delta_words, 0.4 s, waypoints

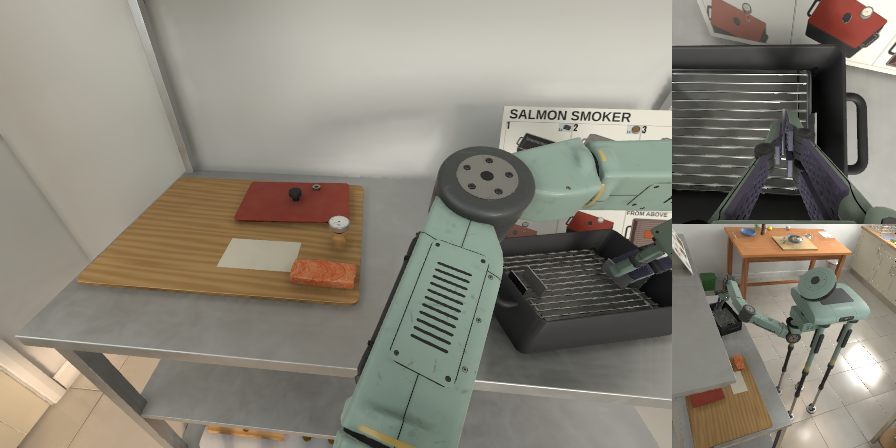R 496 376 357, -9 93 36, 99 4 14, 3. Base. Head 6 38. Camera 458, 0 62 79, 100 0 0

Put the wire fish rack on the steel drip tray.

R near 1 tipaway 0 open 10 B500500500
